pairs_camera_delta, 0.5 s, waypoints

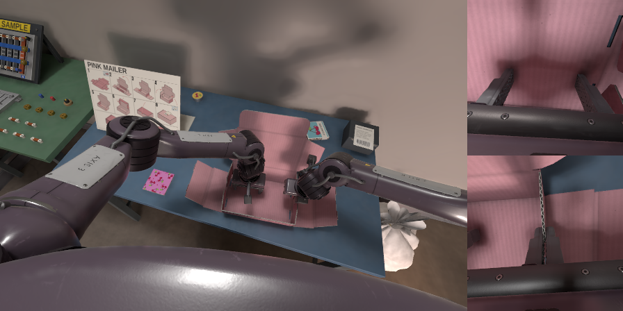R 223 132 746, 5 27 96, 98 15 -10, 3. L 54 130 803, 1 48 88, -98 -15 10, 84. Base. Head 7 57. Camera 1542, 0 -54 -84

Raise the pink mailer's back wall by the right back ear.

R: position x=-2 y=+14 z=+8 rotation rx=+7.6 ry=+1.2 rz=-1.3 grip=-3 | L: position x=-4 y=+1 z=-2 rotation rx=+0.2 ry=-0.6 rz=-0.9 grip=-40 | base forward=+0 left=+0 turn_left=-0.1 | head pan=+0.1 tilt=+0.0
